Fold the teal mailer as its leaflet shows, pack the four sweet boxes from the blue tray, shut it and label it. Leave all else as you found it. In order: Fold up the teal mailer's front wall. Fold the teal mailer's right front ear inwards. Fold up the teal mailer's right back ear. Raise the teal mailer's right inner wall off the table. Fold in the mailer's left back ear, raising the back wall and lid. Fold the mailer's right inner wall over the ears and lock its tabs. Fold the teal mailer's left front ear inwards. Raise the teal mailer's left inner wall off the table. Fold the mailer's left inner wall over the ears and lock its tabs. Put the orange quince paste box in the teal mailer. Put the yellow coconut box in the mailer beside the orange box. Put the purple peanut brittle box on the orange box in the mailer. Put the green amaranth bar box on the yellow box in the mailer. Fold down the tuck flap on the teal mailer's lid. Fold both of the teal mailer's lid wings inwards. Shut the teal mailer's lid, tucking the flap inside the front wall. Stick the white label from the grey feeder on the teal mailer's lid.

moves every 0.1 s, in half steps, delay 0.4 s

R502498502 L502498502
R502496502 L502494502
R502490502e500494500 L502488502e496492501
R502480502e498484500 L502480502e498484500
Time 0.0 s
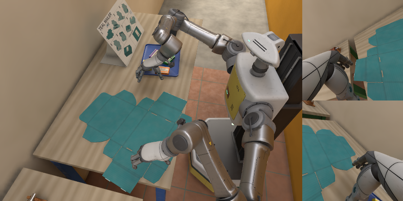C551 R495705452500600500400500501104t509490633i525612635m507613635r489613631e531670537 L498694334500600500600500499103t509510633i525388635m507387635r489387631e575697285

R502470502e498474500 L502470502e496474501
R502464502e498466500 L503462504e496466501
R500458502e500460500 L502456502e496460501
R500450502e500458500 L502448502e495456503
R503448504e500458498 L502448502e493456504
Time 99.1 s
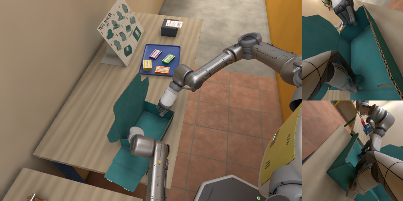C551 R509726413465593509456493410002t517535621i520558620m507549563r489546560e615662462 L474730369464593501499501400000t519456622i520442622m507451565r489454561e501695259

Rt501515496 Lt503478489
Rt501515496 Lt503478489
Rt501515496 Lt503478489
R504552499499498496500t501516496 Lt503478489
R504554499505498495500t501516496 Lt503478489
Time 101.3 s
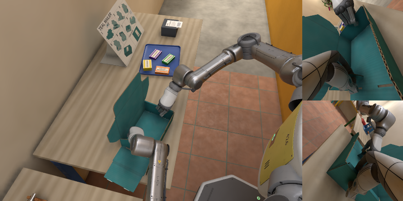C551 R509726412465593508456491411002t517535623i520557620m507549563r489546560e614662462 L474730370465593501499501400000t519456622i520442622m507451565r489454561e501695259

Rt501516494 L498516498t501490496i502509495m500500502
Rt501516494 L498504498t500501500i499500500m500500501
Rt501516494 L498500500i499499500
Rt501516494 L498500502t500501500
Rt501516494 Li500499500
Rt501516494 L500500500m500501502r500500501
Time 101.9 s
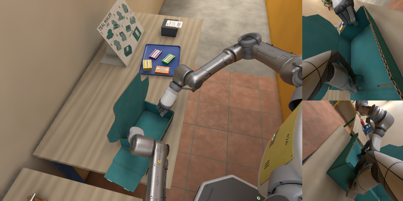C551 R509726412465593507456490411002t517535623i520557620m507549564r489546560e615662462 L474729369465594501499500400000t519456622i521442622m507450565r489454561e501695259

Rt501516494 L500484500t500504500i500496500
Rt501516494 L500460500t499506500i499495501m500502506r500502504
Rt501516494 L500436502t499506500i499495501m500502508r500501506
Rt501516495 L501418504t500501500i499498501m500500510r500502509
Rt501516494 L506420521499500494500t500496500i500504500m500500509
Rt501516494 L520438549500500488500
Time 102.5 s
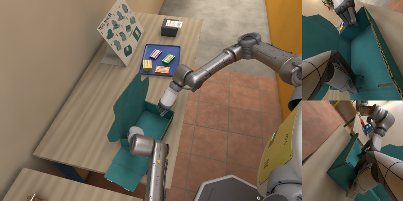C551 R509726413465593507456490411002t517535623i520557620m507549563r489546560e616662462 L474726369465594501499500400000t518460622i519439622m507451567r489454562e500693259

Rt501516494 L530462573499500486500t501496500i501505500
Rt501516495 L534486585499500484500t501496500i501505500
Rt501516495 L537500588500500482500t501496500
Rt501516495 L539504590500500482500t501496500i500504500
Rt501516494 L537504590500500482500t500499500i500501500
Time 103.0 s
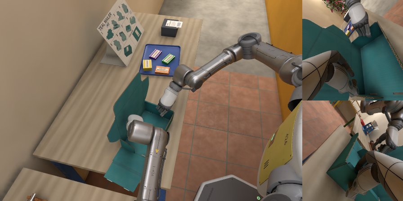C551 R509726412465593507456490411002t517535623i520557620m507549563r489546560e616662462 L477709374469595501499501400000t518461622i519438624m507453579r489456571e493686266

Rt501516494 L537504590500500482500t500493497i501507496m500500498r500500499
Rt501516494 L536504584501500484500t501492497i502509495m500500496r500500497
Rt501516494 L532506575501500485500t501491496i502509495
Rt501516495 L525514562501500487500t500498499i500503499m500500497r500500497
Rt501516495 L518524545502500491500i499502499m500500497r500500497
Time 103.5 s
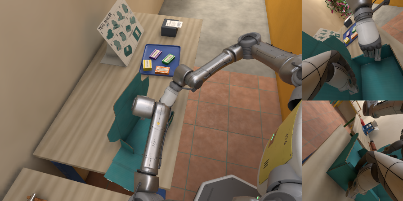C551 R509726413465593507456490411002t517535623i520557620m507549564r489546560e616662462 L487708398486599500499499400000t518457622i519443624m507453580r489456571e494684291

Rt501515495 L512530526503500495500t500499500i500501499m500500497r500500497
Rt501515495 L504532507m500500497r500499498
Rt501515495 L498524498
Rt501515495 L498512498m499500500
Rt501516495 L498506500m500500501
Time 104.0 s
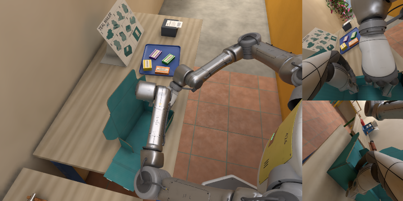C551 R510726413464593507456490411002t517535622i520557620m507549564r489546560e616662462 L496711418499600499498499400000t519456622i520444623m507453575r489456567e500682309

Rt501516495 L500512498m500500501
Rt501515495 L500516498
Rt501515495 L498514498
Rt501515495 L498516498
Rt501515495 L500520498
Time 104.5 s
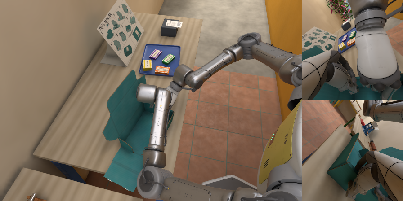C551 R509726413464593507457490411002t517535622i520557620m507549564r489546560e616662462 L497716419500600500499500400000t519456622i520443623m507453573r489455565e502684309

Rt501515495 L500520498
Rt501515495 Lt502489496i501509497
Rt501515495 Lt504481491i503516491m500500499r500500499
Rt501515495 Lt505477489i504519489m500499497r500499498
Rt501515495 Lm500500497r500499497
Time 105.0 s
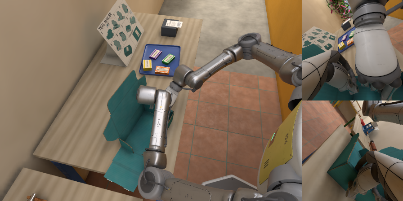C551 R510727413464593507457490411002t517535622i520557621m507549564r489546560e616662462 L497718419500600501499501400000t518457622i521445621m507453573r489455565e502685309

Rt501515495 Lt503476489i504519489m500500497
Rt501515495 Lt503476489m500499497r500499498
Rt501515495 L499508496t503476489r500499498
Rt501515495 L499494496t503477489
Rt501515495 L500492498t502480491i503516491m500500501r500500501
Rt501515495 L498498502t501489496i502508496m500502504r500502505
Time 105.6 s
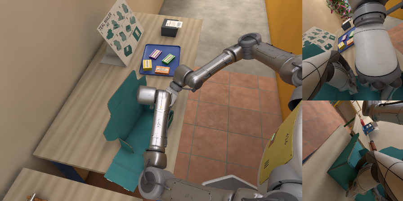C551 R510727413464593507457490411002t517535622i520557621m507549564r489546560e616662462 L497718419500600501499501400000t519456621i520446621m507453570r489454562e502686309

Rt501515495 L498484498502500500500t499502500i499496501m500500507r500501506
Rt501515495 L496452493t499508500i498490501m500501509r500503508
Rt501515495 L491442465500502500500t498511500i496487501m500501508r500501506
Rt501515495 L484458432500504500500t498513500i498487501m500500502r500501504
Rt501515495 L479478410500506500500t498512500i498488500m499500502r500500502
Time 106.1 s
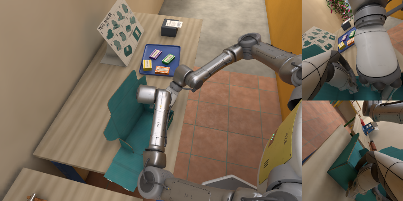C551 R510727413464593507457490411002t517535622i520557621m507549564r489546560e616662462 L497717419500600500499500400000t519455622i521445622m507452569r489454562e502685309

Rt501515495 L478490403498506498500t498512500i498489500
Rt501515495 L478494403498506498500t498511500i498490500
Rt501515495 L478494404498506498500t499507500m500500501
Rt501515495 L479494410i500497500
Rt501515495 L481496420498504498500
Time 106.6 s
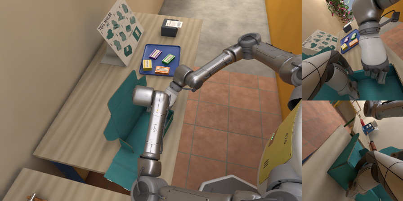C551 R510727413464593507457490411002t517535622i520557621m507549564r489546560e616662462 L494706407499600501496501400013t516470622i518429624m507453578r489456571e496684298

Rt501515495 L486498431498506498500
Rt501515495 L488498443
Rt501515495 L492498463
Rt501515495 L495500485
Rt501515495
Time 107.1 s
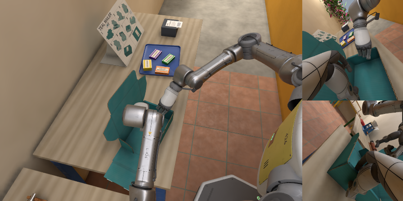C551 R510727413464593507457490411002t517535622i520557621m507549564r489546560e616662462 L488704382499600501492501400028t515480622i517419624m506453580r489457571e492684276

Rt501515495
Rt501515496i500497498
R502526500500500498500t501507498i500499499m500500502
R500518500502500498500t500499500i501500500m500500501
R498508500i500501500 L502502491498492498500
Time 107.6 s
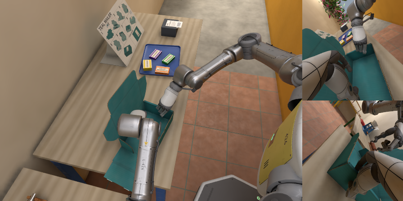C551 R510727413464593507456490411002t517535622i520557621m507549564r489546560e616662462 L486704374500600500490500400028t515480622i517419624m506453580r489457571e492684268

R498496502t500499500i500501500m500500501 L503506475495478497500
R500484502500500500500t500499500 L507510464493470497500
R502474498502500500500t500499500i500503500m500499502r500499501 L508508461491468498500
R501462496505500497500t499495500i499508501m500499503r500499502 L510508461491466498500
R501452496507500496500t499492500i498513502m500499506r500499505 L508510461493466495500
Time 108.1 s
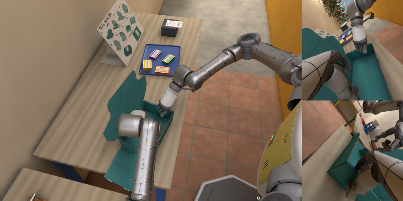C551 R509727413465594508456491410004t517534622i520558621m507550564r489546560e615662462 L487704373501600499495499400028t515480622i517419624m506453580r489457571e493685266

R500442498507500496500t498490500i497515502m500500508r500498507 L507512464493468495500
R500432498507500496500t498489500i497514501m500500506r500498507e484452510 L507510464491468496500
R497448495505510495500t498489504i498513503m500500506r500499505 L507510464491468498500
R492476489499522494500t497487507i499512506m500499505r500500503 L506510462491468498500
R487496486495530497500t497489510i500508508m500499505 L506510462491468496500
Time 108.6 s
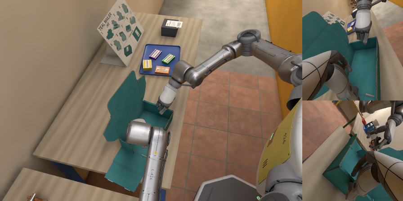C551 R509719413467594511456495410012t516529622i519567622m507548568r489545563e614657464 L488707363505600493523492403028t515480622i517419624m506453580r489457571e496688261

R487502486493532497500t497488508i500507509m500499503 L507510464491466496500
R489502486493534497500t498494504i500505506 L507512464489466498500
R489502486493534497500i500506503 L507510464489468498500
R487500488495532497500t500501500i500504501 L507516464491468496500
R487502488495532497500 L505524464491468496500e509506486
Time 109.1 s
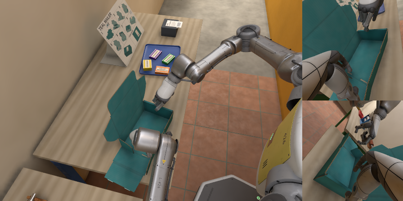C551 R507709412473595517444499417041t512511630i516588629m507547579r489544571e611654464 L490710353512599489551484416028t515480622i517419624m506453580r489457571e499692257

R487500486493532497500 L501538473493476497500e501492475
R487502486493532497500 L497552484496486499500e503496477
R487502486495532497500 L494554493
R487500488495532497500 L496546501500498500500
R489500488495532497500 L498530502
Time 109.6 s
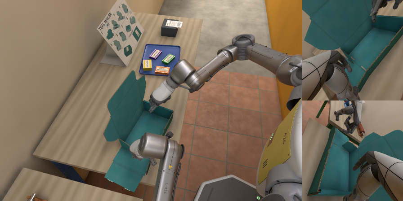C551 R504709409482597517421496439050t511506634i516596635m507547580r489544571e608663460 L491714343519597485574476438028t515480622i517419624m506453580r489457571e503695253

R489500488495534495500
R489500488495534495500
R487502486495532497500
R487516486495530497500
R490534490495530497500
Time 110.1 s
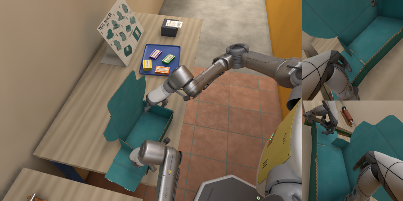C551 R500710405492599515405497469050t511506634i516596636m507547580r489544571e600673453 L490727342521597485578474443028t515480622i517419624m506453580r489457571e505697249

R492552493496524499500
R497568495
R502572498500502500500
R504564499
R502550500
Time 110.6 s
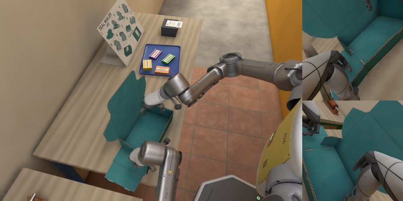C551 R497714402499599511400500497050t511506634i516596636m507547580r489544571e595680447 L490727342521597485578474443028t515480622i517419624m506453580r489457571e505697249

R502538500e505512493
R502526500
R502520500
R504524501
R504530501
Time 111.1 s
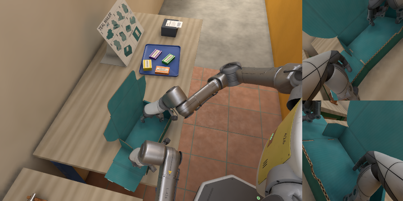C551 R497731402501599510400500502050t511506634i516596636m507547580r489544571e598689441 L490727342521597485578474443028t515480622i517419624m506453580r489457571e505697249

R504532501
Rt500501500i501502500
hold
Rt500502500i502503500
Rt500503501
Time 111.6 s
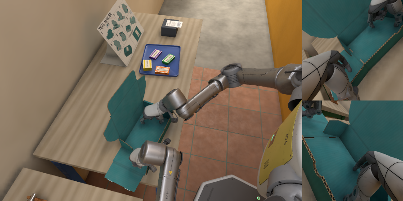C551 R496734401499599511400499501050t511505634i515595635m507547580r489544571e598690441 L490727341521597485578474443028t515480622i517419624m506453580r489457571e505697249

Ri502504501 L498504502
L495512507500498500500
Rt500503501i502505501 L475512517
Rt501504500i503505500 L447504528
L439498539
Rt500505500i501498500 L449496549
Rt501512500i501491500m500500497r500500497 L469496558
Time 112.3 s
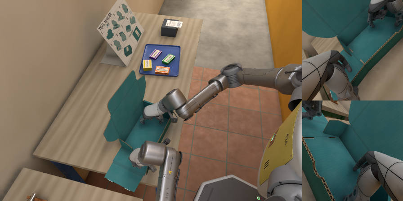C551 R496734401499599511400499501050t511504634i515594635m507547580r489544571e598690441 L490728342521597485578474444028t515480622i517419624m506453580r489457571e505697250

Rt501512500 L484498561
Rt500510501i501494501m500500496r500500497 L498498558t500498500
Rt500508501i501496501m500500497r500500497 L509498553
Rt500507501i501498501m500500497r500500497 L518498547
Rt500505500i501499500r500501498 L523500542i500499500
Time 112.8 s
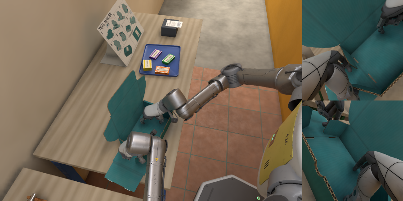C551 R496734401499599511400498501050t511504633i515594635m507547578r489544569e598690441 L477728355522596485578474444029t514481622i517419624m506453580r489457571e500694265

Rr500501500 L526500535
Rt500504500i501500500m500500501r500500502 L528500529t500499500e503500526
Rm500500502 L531502520i500499499
Rm500500503r500499502 L532500516
Rt500503501i501501501r500500502 L514494509
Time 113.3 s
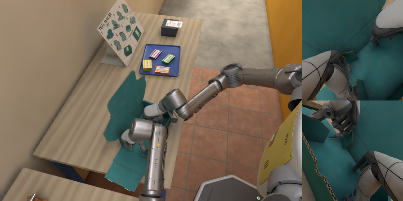C551 R496734401499599511400499501050t511504634i515594635m507547574r489544565e598690441 L480728367521597485579474444028t515480622i517419624m506453580r489457571e500695274

Rm500500502 L484482503
L468460494t500501500
Rm500500501r500500501 L467434487
L475436477502508502500i500499501
Rm500500501 L483468467505522503500
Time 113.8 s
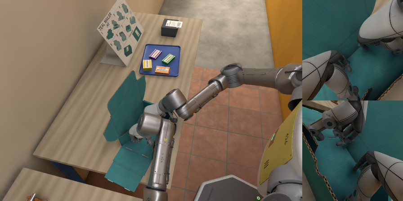C551 R496734401499599511400499501051t511504633i515594635m507547577r489544568e598690441 L487728372521597485579474444027t515479622i517418623m506453580r489457571e501696279

L485488458505532505500i500500501
L487492456507534505500i500501500
L487494456509534504500
L487494456509534504500
L487494456507534505500
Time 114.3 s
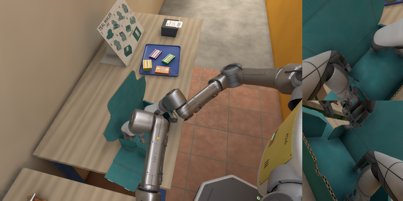C551 R496734401499599510400499501050t511504634i515594635m507547578r489544569e598690441 L480715366517597486572478435028t515480622i517417624m506453580r489457571e496689271

Rr500500501 L487494458507534505500
L487494458507534505500
L485498458509534504500
L484502461511534502500
L482506465511534502500
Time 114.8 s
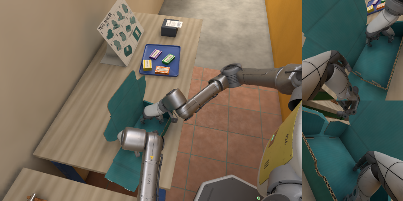C551 R496734401499599511400499501050t511504634i515594635m507547579r489544569e598690441 L476713354508599489548486413028t515480622i517418624m506453580r489457571e495685252

L481510467512534500500
L479514470514532499500
L478518472514532499500
L478518474514532499500
L478518474514532497500
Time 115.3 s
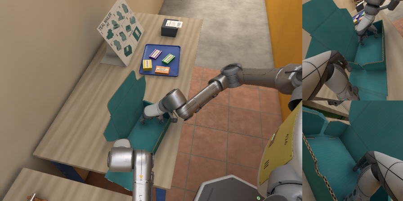C551 R496734401499599511400499501050t511504634i515594635m507547579r489544570e598690441 L472713344502600496521495402028t515480622i517418624m506453580r489457571e496681239

L476518472512532498500
L476520474512532500500
L478520474514532499500
L481528475514532499500
L481540479512528500500
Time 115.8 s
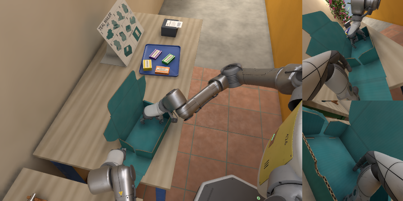C551 R496734401499599511400499501050t511504634i515594635m507547579r489544570e598690441 L466717336504600509490509401028t515480622i517418624m506453580r489457571e498676230

L487546486508520498500
L495544495
L500532500498502500500
Rt500504500i501501500r500500499 L500514502
hold
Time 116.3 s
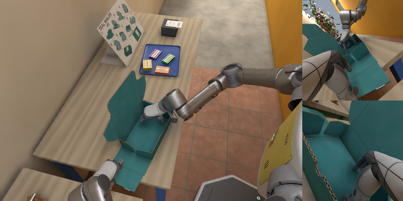C551 R496734401499599511400499501050t511504634i515594635m507547579r489544570e598690441 L460726329509597521460523411028t515480622i517418624m506453580r489457571e498679232

Rm500500499
hold
R509532506 L501500506
R510532510t500503501 L504500511
R514532519m500500501 L508500519
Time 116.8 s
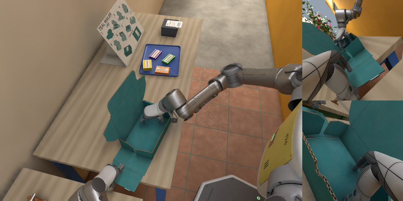C551 R496734401499599511400499501051t511504633i515594635m507547578r489544569e598690441 L460732329510597520458523412028t515480622i517418624m506453580r489457571e499681234

R519532531 L512500526
R523532540t500501500 L515498532
R525532542 L515498534
R525532540t500503500i500495501 L515500532
R522530538m500500499 L514500530e495502513
R519530531r500500499 L511498524
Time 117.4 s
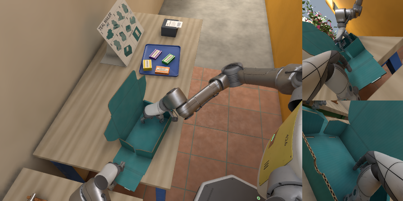C551 R497734403499599510400499501051t511506634i516598635m507547578r489544569e600689442 L461732332510597520458523412028t515480622i517418624m506453580r489457571e498681235

R517532523t500501501 L507498515
L504500509
R512532510
R510532508t500503501
Rt500507501i501490501m500500499
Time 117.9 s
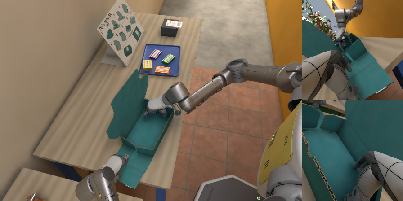C551 R500734411499599510400499501051t511507633i516600635m507547578r489544569e605687446 L465732339510597520458522412028t515480622i517418624m506453580r489457571e497682239

Rt501512500i502485501m500500497r500500498
Rt501518499i502479500m500500497r500500497
Rt501523499i502474500m500500497 L502500502
Rt501522499i502476500m500500497r500500497 L503500504
Rt501516500i502483500m500500497r500501497
Rt500510500i502491500m500500497
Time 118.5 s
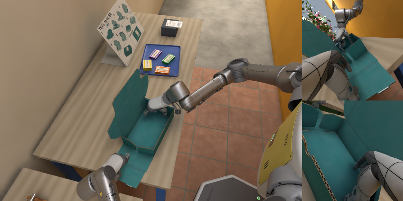C551 R501734412500599510400500502052t511505634i515600635m507547577r489544568e606687447 L465732340510597520458523412028t515480622i517418624m506453580r489457571e497683240

Rt500507500i502494500m500500497r500501497
Rt500505500i502497500m500501498r500501498
R509532506t500502500i502499500m500501500r500501500
R511532512i501500500m500500502r500500503
R514532519t500501501i501500501m500499504r500499504
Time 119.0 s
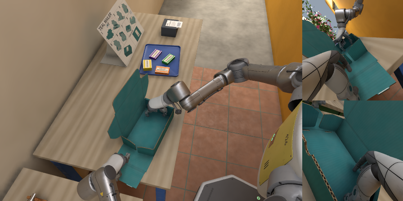C551 R501734413499599511400499502046t512508634i515592635m507547571r489545563e606687447 L465732341510597520458522412028t515480622i517418624m506453580r489457571e497683240

R518532529t500500501i501501501m500499504r500499504
R521532534m500500504r500499503
R522532538t499497500m500500503r500499503
R522532536i500499500m500500503
R519532531r500499502
R515532523r500500502
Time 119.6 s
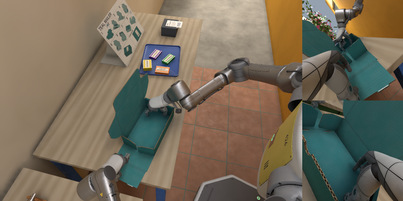C551 R502734415500599510400499502045t512511634i516595635m507547574r489545566e608686448 L465732340510597521458523412028t515480622i517418624m506453580r489457571e497683239

R514532518m500500501
hold
R511532514
hold
R511532512 L502502502
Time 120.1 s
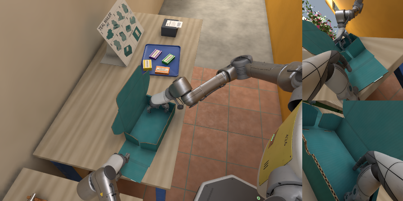C551 R504734419500599511400500501044t512511634i517596635m507547577r489544568e611684450 L465732340510597520458523412028t515480622i517418624m506453580r489457571e497683240

R508532507m500500501e505508497 L505516497500498500500
R506532499 L509526494500496500500
R505532493r500500501 L508522498500496500500
R504532489 L506510507
R504532491 L508504517
L511502522
L508502519
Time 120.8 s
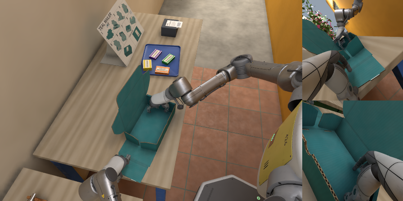C551 R504734419499599511400499501045t512510634i516595635m507547579r489544569e610684450 L466735340509597521460523411028t515480622i517418624m506453580r489457571e499685238

L505504513
L504502511500500500500t501492501
L504498509496502501500t502490501
L504496509495502503500t502488500
L504492511495500503500t502487499
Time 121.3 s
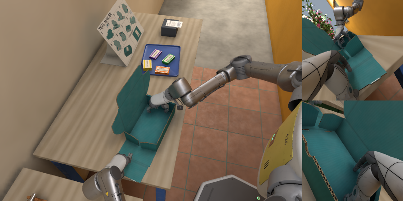C551 R504734419499599512400499501047t511507634i514593635m507547579r489544570e610684450 L468735342509598520461522411034t514486622i517418624m506453580r489457571e499685240

L505484513491502504500t503485499
L507480515487502507500t503484498
L508478519485500507500t503483497
L508480519485502507500t503481496
L507486515491502504500t504480496
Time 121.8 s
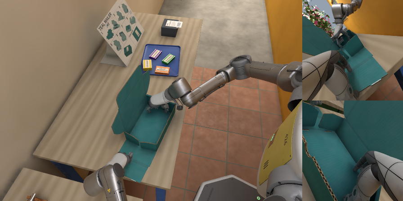C551 R503734419499599512400499501047t511506634i514592635m507547579r489544570e610684450 L468735343507599515461517410035t513487623i517418624m506453580r489457571e498684240

Lt504479496
Lt504479496
Lt504478495
L507498513500502500500
L510490520491502504500t504479496
